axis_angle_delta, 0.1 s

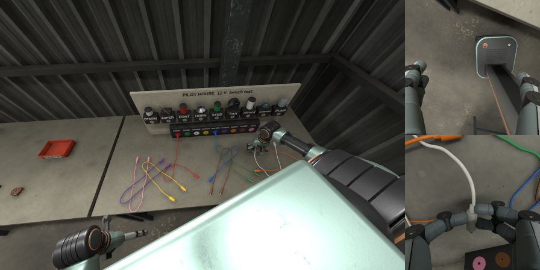R 352 -505 71, 7 -6 -100, 60 80 0, 6, tips 0 -13 129, 12 9 131, -12 10 131. L 232 247 132, 0 -1 -100, -9 -100 1, 126, tips 0 75 145, 12 -74 147, -12 -74 147. Base. Head -26 53. Camera 118 -34 799, 54 -26 -80, -44 -90 0

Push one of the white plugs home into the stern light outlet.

right position: -0.9 6.2 0.0; rotation: -0.10 -0.23 -0.97 3.0; gripper: 0.0; thumb: 0.0 2.4 -1.9; index: 0.0 -2.0 -1.5; middle: 0.0 -2.2 -1.5
left position: 0.0 0.0 0.0
base: 0.0 0.0 0.0
